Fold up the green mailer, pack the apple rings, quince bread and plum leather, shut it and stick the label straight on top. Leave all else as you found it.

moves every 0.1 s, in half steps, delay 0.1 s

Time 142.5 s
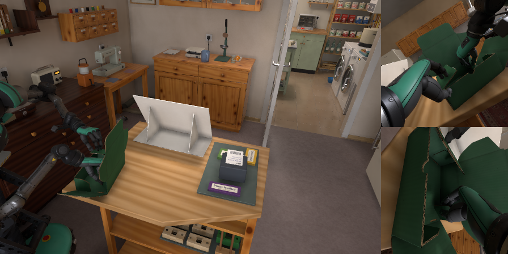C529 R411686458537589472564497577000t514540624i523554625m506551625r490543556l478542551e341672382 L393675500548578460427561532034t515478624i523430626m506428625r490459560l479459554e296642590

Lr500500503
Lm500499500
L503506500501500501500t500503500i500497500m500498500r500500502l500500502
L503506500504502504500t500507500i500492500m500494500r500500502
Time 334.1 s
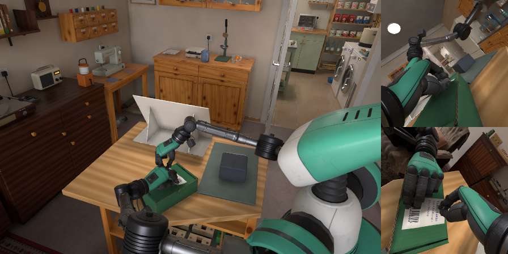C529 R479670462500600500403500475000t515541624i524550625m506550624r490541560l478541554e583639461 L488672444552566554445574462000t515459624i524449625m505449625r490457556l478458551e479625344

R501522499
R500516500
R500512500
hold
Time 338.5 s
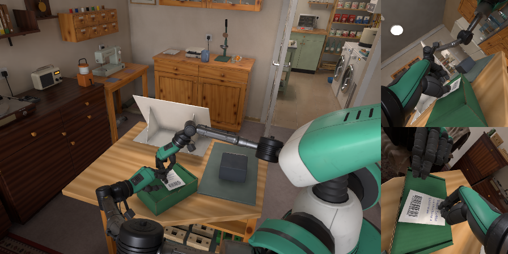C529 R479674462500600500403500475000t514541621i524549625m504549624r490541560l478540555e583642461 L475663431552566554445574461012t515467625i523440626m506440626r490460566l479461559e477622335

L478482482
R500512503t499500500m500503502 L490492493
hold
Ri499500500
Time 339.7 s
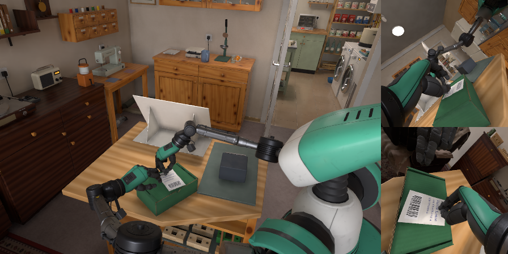C529 R479674462500600500403500475000t513541621i523548625m504548624r490541560l478540555e583642461 L472660429552566554445574462011t515466625i523440626m506440626r490460566l479461559e476621334

Rm500502502 L504510504
L510518510
L518530516
R501510501 L523540522
L528548526
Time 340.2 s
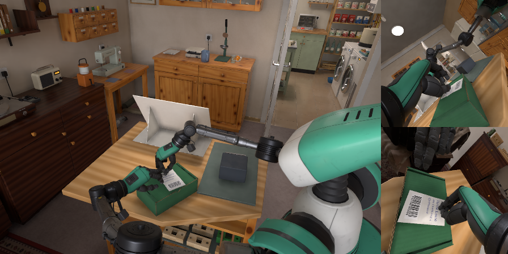C529 R479674462500600500403500475000t513541621i523548625m504548625r490541560l478540555e583642461 L474663431552566554445574462011t515466625i523440626m506440626r490460566l479461559e477623335

L528546526
L523536522
L519524518
R501508501 L513516512
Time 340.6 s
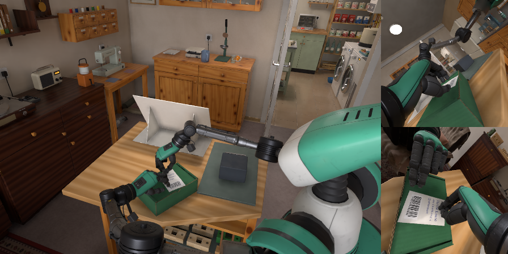C529 R479674462500600500403500475000t513541621i523548625m504548625r490541560l478540555e583642461 L479671436552566554445574462011t515466625i523440626m506440626r490460566l479461559e477627338

L507510507
L502506504t500501500
L500506503t500502500
Lt500503500
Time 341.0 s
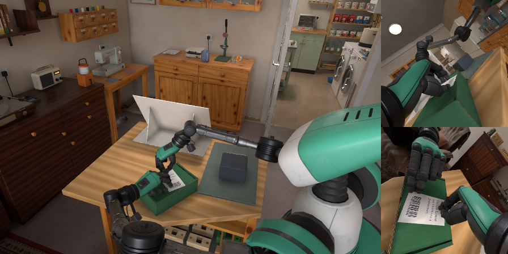C529 R479673462500600500403500475000t513541621i523548625m504548625r490541560l478540555e583642461 L481673437552566554445574462009t515465624i523440626m506440626r490460566l479461559e478628339

Rm500502501
Rt498501501 Lt499504500
R501510501
R501512501 Lt499505501
hold
R501514501t499500499
hold
Rm499502501 Lt500505502
hold
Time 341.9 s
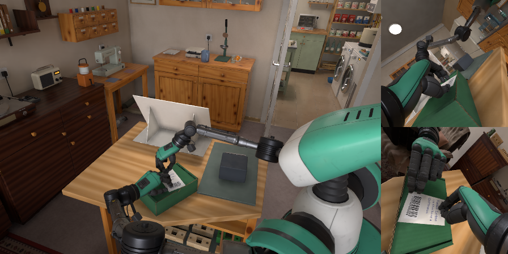C529 R479674462499600500403499475000t513541621i523548625m504548624r490541560l478540555e583642461 L481673437552566554445574462010t515465624i523440626m506440626r490460566l479461559e478628339

Lt500506502
hold
R500512503 Lt500507501
R500510503
R500508503 Lt500507501
R500504503 Lt500508502
hold
R500502503m500502501
hold
Lt499509501
Rm500500501
Rt499501501
hold
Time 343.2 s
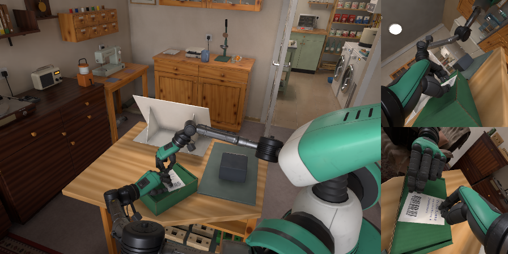C529 R479673462500600500403500475000t513541622i523548625m504549626r490541560l478540555e583642461 L481673438552566554445574462011t515466624i523440626m506440626r490460566l479461559e478628339

L500506500
Rt499501500m501500500 Lt499509502
L503506503
L503506506
L504506507
L507508507
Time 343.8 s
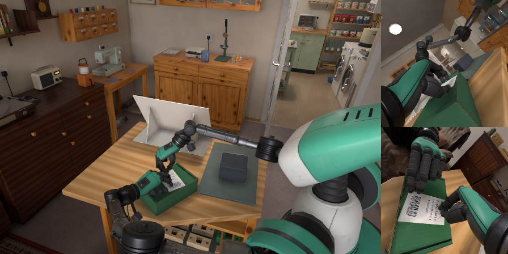C529 R479673462500600500403500475000t513542622i523549625m505550626r490541560l478540555e583642461 L481672438552566554445574462012t515467624i523440626m506440626r490460566l479461559e478628339

L509508508
L509508508
L509508508
L509508508
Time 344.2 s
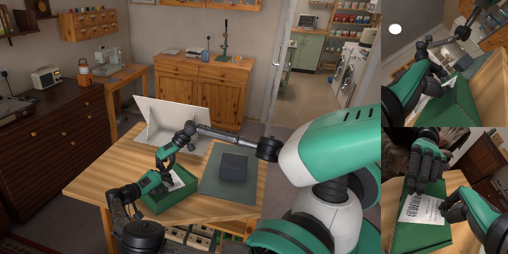C529 R479673462500600500403500475000t513542622i523549625m505550626r490541560l478540555e583642461 L482672439551566554445574461012t515468624i523440626m506440626r490460566l479461559e478627340

L509508508
Lt500506502
hold
Lt500505501
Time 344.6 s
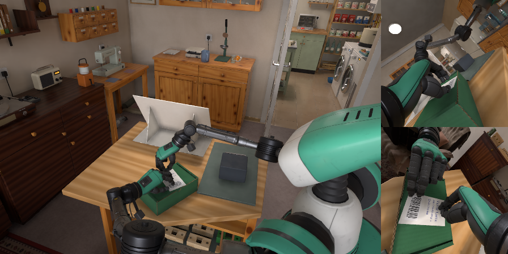C529 R479673462500600500403500475000t513542622i523549625m505550626r490541560l478540555e583642461 L483672439551566554445574461013t515468625i523440626m506440626r490460566l479461559e478627340

L506510505
hold
hold
L507508504
Rt499501499 Lt500505501
L506506505
Lt500504501
hold
Lt500503501
R500504500 Lt500502500
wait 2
L506506503
L506504503t500501501
L504502504
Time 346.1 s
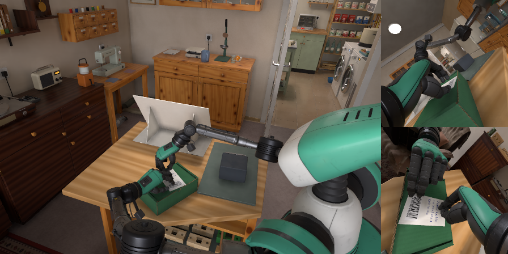C529 R479673462500600500403500475000t513541622i523549625m505549625r490541560l478540555e583642461 L483672439551566554445574461013t514468624i523440626m506440626r490460566l479461559e478627340

L504502504
L504502504t501500500
Rm499501500 L504502504t501499500
hold
Lt501498499
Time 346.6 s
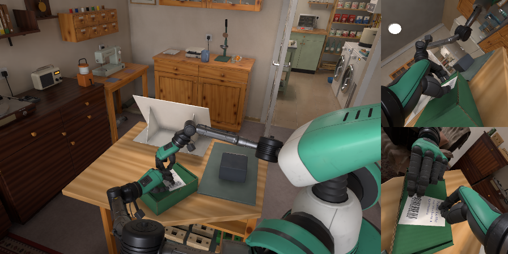C529 R479673462500600500403500475000t513541622i523549625m504550625r490541560l478540555e583642461 L483672439551567554445574461014t515469625i523440626m506440626r490460566l479461559e478627340

hold
Lt500497499
Rt499501500m501500500
L503502503t500496499
L504502504
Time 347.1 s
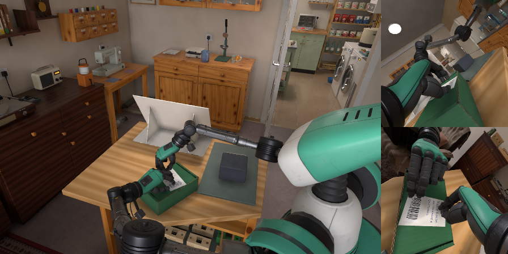C529 R479673462500600500403500475000t512542622i523549625m504550625r490541560l478540555e583642461 L483672440552566554445574461012t515468624i523440626m506440626r490460566l479461559e478627340

L504502504t500499500
L504502504t500501501
L504502504
L504502504t500501500
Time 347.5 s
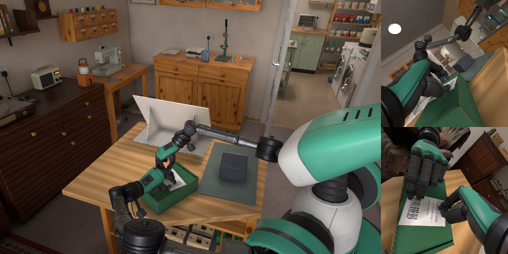C529 R479673462500600500403500475000t512542622i523549625m505550625r490541560l478540555e583642461 L484672441552566554445574462011t515466624i523440626m506440626r490460566l479461559e478627340

hold
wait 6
L500502497
hold
hold
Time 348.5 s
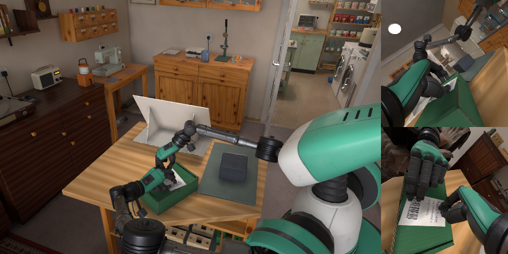C529 R479673462500600500403500475000t512542622i523549625m505550625r490541560l478540555e583642461 L485672441552566554445574462012t515467624i523440626m506440626r490460566l479461559e478627340

hold
R500498500 L500500500
R501490501
R511476502500508500500 L500498500
R527468506500520500500m500499500
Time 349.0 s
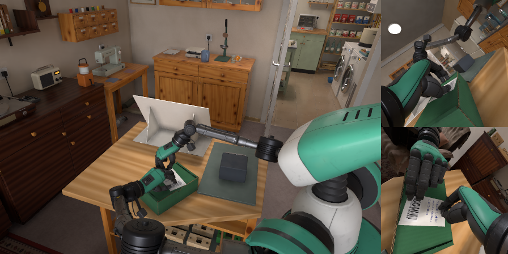C529 R479673462500600500403500475000t512542622i523549625m505551626r490541560l478540555e583641461 L485672441552566554445574461012t515467624i523440626m506440626r490460566l479461559e478627340

R553476511500540500500 L500498497
R577492517500556500500t499501500 L498498496
R588500520500564500500m500498499 L496500496e500490497
R590500518500566500500 L494502495e500488500
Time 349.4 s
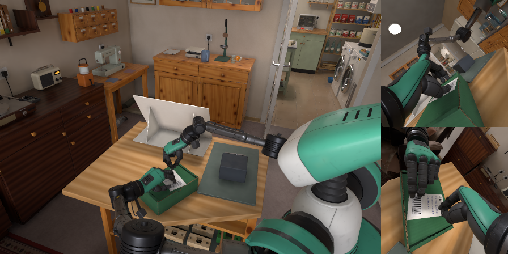C529 R489668464500600500400500500000t512542622i523549625m505551626r490541560l478540555e594642467 L484671440552566554445574462012t515467624i523440626m506440626r490460566l479461559e478627340

R584508513499566499500 L494502495e499492499
R577518506500566497500 L494502495
R569528496500566497500 L494504495
R559536490500562497500 L496504496
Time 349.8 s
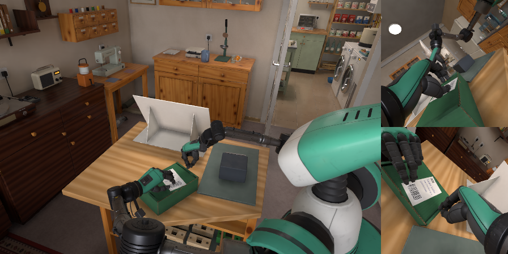C529 R506669467499600500411499546000t512542622i523549625m504551626r490541560l478540555e609644472 L483671439552566554445574462012t515467624i523440626m506440626r490460566l479461559e478626340

R538546489500544497500 L499508499
R517548491500524497500e503510497 L500508500
R501542493 L500508500
R494530492
